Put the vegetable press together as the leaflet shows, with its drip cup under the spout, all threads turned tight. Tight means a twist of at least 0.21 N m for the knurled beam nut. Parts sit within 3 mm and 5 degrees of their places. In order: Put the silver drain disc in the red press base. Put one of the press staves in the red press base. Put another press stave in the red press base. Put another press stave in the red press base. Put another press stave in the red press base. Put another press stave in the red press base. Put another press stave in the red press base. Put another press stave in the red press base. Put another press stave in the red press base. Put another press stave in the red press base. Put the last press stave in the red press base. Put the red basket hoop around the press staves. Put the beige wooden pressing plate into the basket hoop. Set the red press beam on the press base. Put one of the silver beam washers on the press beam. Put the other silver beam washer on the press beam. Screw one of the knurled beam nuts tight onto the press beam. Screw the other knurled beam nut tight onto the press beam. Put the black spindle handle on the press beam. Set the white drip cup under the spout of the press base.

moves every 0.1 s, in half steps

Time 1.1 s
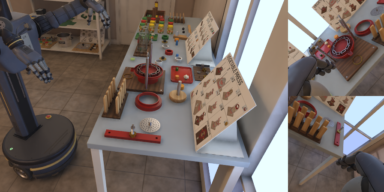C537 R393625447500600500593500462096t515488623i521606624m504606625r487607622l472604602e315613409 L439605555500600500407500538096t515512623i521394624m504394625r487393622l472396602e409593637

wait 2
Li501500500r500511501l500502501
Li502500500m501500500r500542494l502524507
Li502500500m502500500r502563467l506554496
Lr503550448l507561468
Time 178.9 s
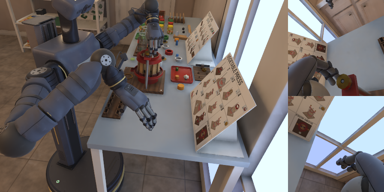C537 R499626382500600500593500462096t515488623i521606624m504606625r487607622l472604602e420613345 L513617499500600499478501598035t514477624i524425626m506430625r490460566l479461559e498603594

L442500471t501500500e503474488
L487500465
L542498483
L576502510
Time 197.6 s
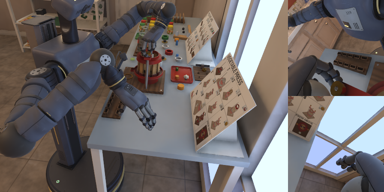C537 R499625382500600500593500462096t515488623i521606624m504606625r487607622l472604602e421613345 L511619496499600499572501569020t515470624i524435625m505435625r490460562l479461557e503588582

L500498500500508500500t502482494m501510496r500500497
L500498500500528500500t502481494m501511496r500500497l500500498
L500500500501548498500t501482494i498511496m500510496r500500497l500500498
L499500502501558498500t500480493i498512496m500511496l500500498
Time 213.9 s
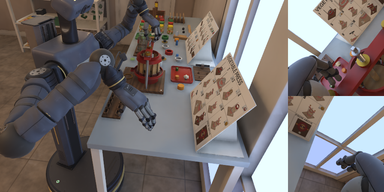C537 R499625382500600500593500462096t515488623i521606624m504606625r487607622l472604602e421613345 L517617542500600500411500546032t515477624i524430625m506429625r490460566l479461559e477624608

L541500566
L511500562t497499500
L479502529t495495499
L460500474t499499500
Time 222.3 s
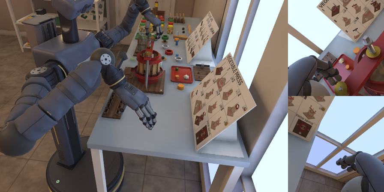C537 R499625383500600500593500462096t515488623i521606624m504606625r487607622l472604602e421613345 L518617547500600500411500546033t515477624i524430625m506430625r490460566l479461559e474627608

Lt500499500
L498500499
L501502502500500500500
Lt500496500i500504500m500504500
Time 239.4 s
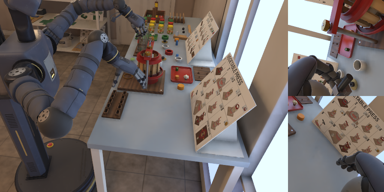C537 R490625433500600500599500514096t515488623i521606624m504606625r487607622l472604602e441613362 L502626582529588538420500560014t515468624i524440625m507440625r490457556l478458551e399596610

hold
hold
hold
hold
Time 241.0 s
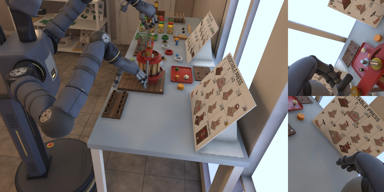C537 R491625433500600500599500514096t515488623i521606624m504606625r487607622l472604602e442613362 L512596534511589545403499525014t515468624i524440625m507440625r490457556l478458551e423568574

L519488399500476500500e542480393
L514510429500482500500e530494425
L509522463500492500500e517502463
L503516488500498500500
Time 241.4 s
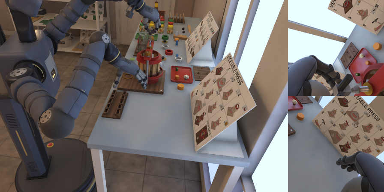C537 R491625433500600500599500514096t515488623i521606624m504606625r487607622l472604602e442613362 L515598520505589546401499514014t515468624i524440625m507440625r490457556l478458551e430566557

hold
hold
hold
hold
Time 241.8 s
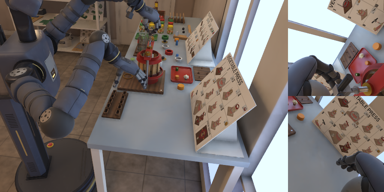C537 R491625433500600500599500514096t515488623i521606624m504606625r487607622l472604602e442613362 L515598520505589546401499514014t515468624i524440625m507440625r490457556l478458551e430566557

L498504501498498499500
L496508501499498498500
L496510499
L498510499
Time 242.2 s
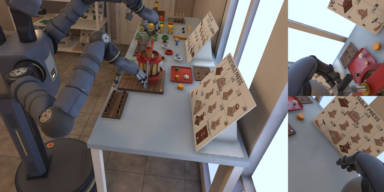C537 R491625433500600500599500514096t515488623i521606624m504606625r487607622l472604602e442613362 L514600520506589545401500513014t515468624i524440625m507440625r490457556l478458551e430567558

L500510500
L500510500
L498510499
L498510499
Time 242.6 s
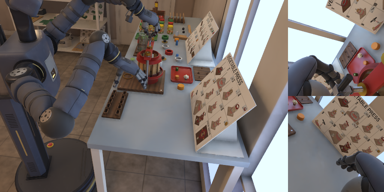C537 R491625433500600500599500514096t515488623i521606624m504606625r487607622l472604602e442613362 L514602520506589545401500513014t515468624i524440625m507440625r490457556l478458551e430567558

L500510500
hold
hold
Lt501491498i500504499m499505498
L500498500t500496499i500502499m500502499
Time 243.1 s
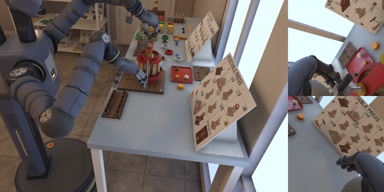C537 R490625433500600500599500514096t515488623i521606624m504606625r487607622l472604602e442613362 L514603520506589545401500513014t515469624i524440626m506440625r490457556l478458551e430568559

Lt500501500i500499500m500499500
Lt500502500i500498500m500498500
Lt500503500i500497500m500497500
L498496499t500503500i500496500m500496500
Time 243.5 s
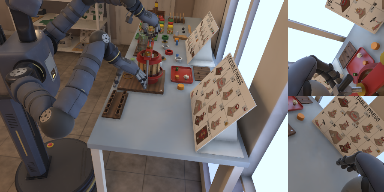C537 R491625433500600500599500514096t515488623i521606624m504606625r487607622l472604602e442613362 L514603520506589545401500513020t515471624i524437625m506437625r490457556l478458551e430568559

L500478500t500504500i500494500m500494500r500502502l500501501
L502460509498500501500t500502500r500502506l501502505
L513450541489504501500t500510500i500489500m500489500r500500505l500501503
L528456577480508503500t500517500i500483500m500483500r500501503l501501506e492512543
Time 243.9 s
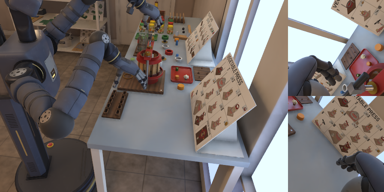C537 R490625433500600500599500514096t515488623i521606624m504606625r487607622l472604602e442613362 L516594526506591540401500515036t515478624i524427626m506427625r490459561l478460555e430567560

L535494600476508505500r500500502e494528563
L536536604474508505500r500500502e501546575
L535566596476508503500t500503500r500500502e503558576
L532580584478508504500r500500502l500500501e501562567
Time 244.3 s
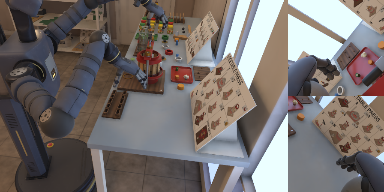C537 R491625434500600500599500514096t515488623i521606624m504606625r487607622l472604602e442613362 L524604547505597522402500522060t515491624i524416625m506416625r490459563l479460559e430576575

L528586575480508505500r500500502e502562557
L526590574482506503500r500500502e504562549
L526592574482506503500e505564541
L525594570482506503500
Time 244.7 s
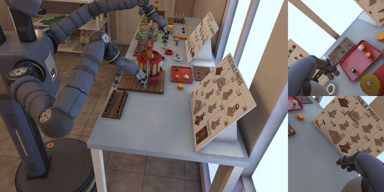C537 R490625433500600500599500514096t515488623i521606624m504606625r487607622l472604602e442613362 L530624562502600508404500527060t515491624i524416625m506416625r490459565l479460559e430590585

L522592559486506504500
L518590547489504503500
L512586531491502502500
L506584521496502501500e500538513
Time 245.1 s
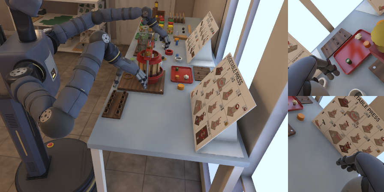C537 R491625433500600500599500514096t515488623i521606624m504606625r487607622l472604602e442613362 L533644571500600500404500530060t515491624i524416625m506416625r490459565l479460559e432603589

L502584509
L499582502
L500570500
L501550498
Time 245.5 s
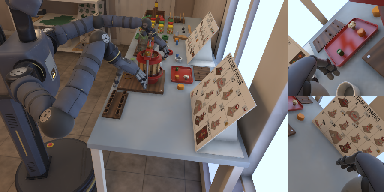C537 R491625433500600500599500514096t515488623i521606624m504606625r487607622l472604602e442613362 L533660572500600500405500530060t515491624i524416625m506416625r490459565l479460559e432611592

L499526498
L498508499
hold
hold
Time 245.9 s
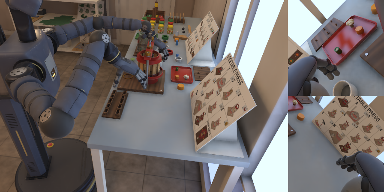C537 R490625433500600500599500514096t515488623i521606624m504606625r487607622l472604602e442613362 L533662572500600500405500530060t515491624i524416625m506416625r490459565l479460559e432612592

L502510501
L502522501
L502526501
L499524502t500495500i500504500m500504500
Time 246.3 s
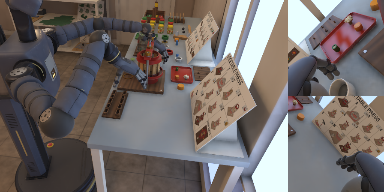C537 R491625433500600500599500514096t515488623i521606624m504606625r487607622l472604602e442613362 L534667572500600500405500530060t515491624i524416625m506416625r490459565l479460559e433614592

L500514500i500505500m500505500
Lt500495500i500505500m500505500
Lt500496500i500505500m500505500
Lt500496500i500505500m500505500
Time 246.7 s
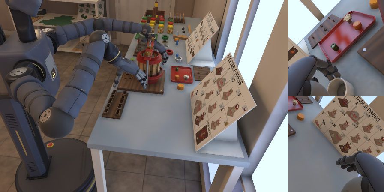C537 R491625433500600500599500514096t515488623i521606624m504606625r487607622l472604602e442613362 L534668572500600500405500530047t515485624i524422625m506422625r490459565l479460559e433615592

Lt500496500i500505500m500505500
Lt500496500i500505500m500505500
Lt500499500i500501500m500501500
Lt500494499i499502499m500502499r500500499l500500499
Lt501491499i499503499m500503499r500500497l500500497
Ll501500497
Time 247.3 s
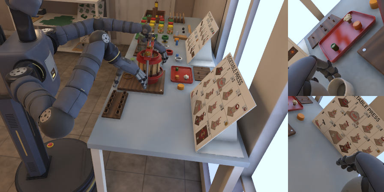C537 R491625433500600500599500514096t515488623i521606624m504606625r487607622l472604602e442613362 L534668572500600500405500530043t515483624i524425625m506425625r490459564l478460558e433615592

Lt501491499i500505500m500505499r500500497
Lr500500497l501499498
Ll500500498
L500496500r500500497l500500498
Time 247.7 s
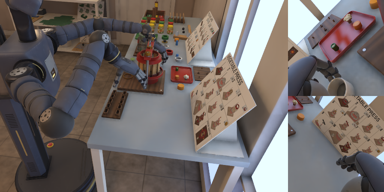C537 R491625433500600500599500514096t515488623i521606624m504606625r487607622l472604602e442613362 L534668572500600500405500530042t515483624i524426626m506425625r491459561l479460555e433615592

L498478499t500491499l500500498e501480498
L496454499500498500500r499499497l500499498e498470499
L481430492500490500500
L461420484500478500500
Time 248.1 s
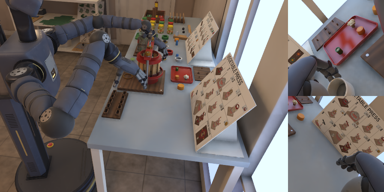C537 R491625433500600500599500514096t515488623i521606624m504606625r487607622l472604602e442613362 L532659571500600500404500527042t515483624i524426626m506425625r490459558l479459553e431610593

L434428477500462500500r500499499l500499498
L411442468499450502500
L401452461499444502500e441436522
L401458452499440502500r500499499
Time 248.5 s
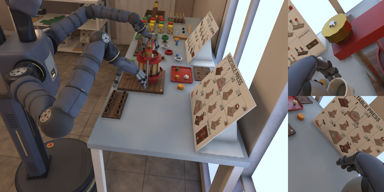C537 R490625434500600500599500514096t515488623i521606624m504606625r487607622l472604602e442613362 L514646565500600500400500493042t515483624i524426626m506425625r490458557l478458551e418596600

L406468443499438502500
L413478435499438502500
L422488425501438502500e521448456
L429496417501438504500e539446436
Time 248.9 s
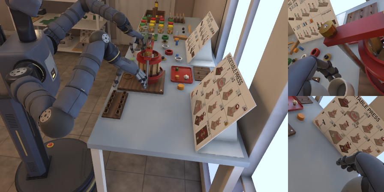C537 R490625434500600500599500514096t515488623i521606624m504606625r487607622l472604602e442613362 L495640551501600499414500448042t515483624i524426626m506425625r490457556l478458551e416586596

L435506408501440504500e552452421
L443516404501440502500e560460409
L451530417501448502500
L463542435499460502500
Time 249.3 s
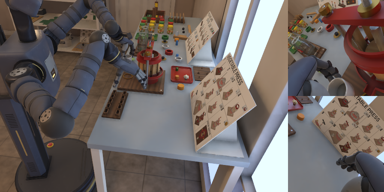C537 R491625433500600500599500514096t515488623i521606624m504606625r487607622l472604602e442613362 L483643532501600500444501417042t515483624i524426626m506426625r490457556l478458551e428577578

L476556460499476504500
L489566480499490504500
L496564493499496502500
L499552498
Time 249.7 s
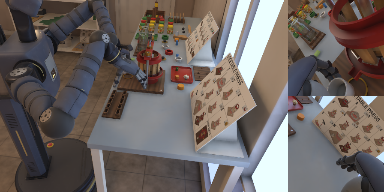C537 R491625433500600500599500514096t515488623i521606624m504606625r487607622l472604602e442613362 L479657526500600500454500411042t515483624i524426626m506425625r490457556l478458551e435582572

L498530499e507508496
hold
hold
hold
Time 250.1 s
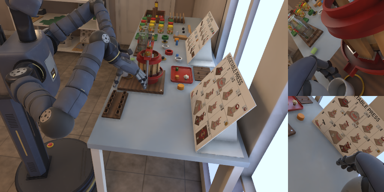C537 R490625433500600500599500514096t515488623i521606624m504606625r487607622l472604602e442613362 L479660526500600500454500411042t515483624i524426626m506425625r490457556l478458551e436583571

L508504500499500498500
L515508498
L515506498
L515502498
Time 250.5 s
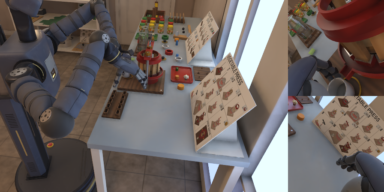C537 R491625433500600500599500514096t515488623i521606624m504606625r487607622l472604602e442613362 L482662526500600499454500411042t515483624i524426626m506425625r490457556l478458551e437584571

L513500498501500498500
L511500499
L508504500
L504506499
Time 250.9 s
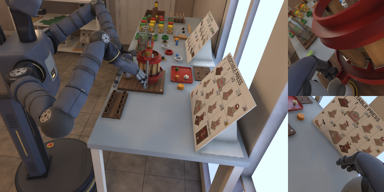C537 R491625433500600500599500514096t515488623i521606624m504606625r487607622l472604602e442613362 L484662526501600500454500411042t515483624i524426626m506425625r490457556l478458551e438585570

L500508500
L498508499
hold
hold
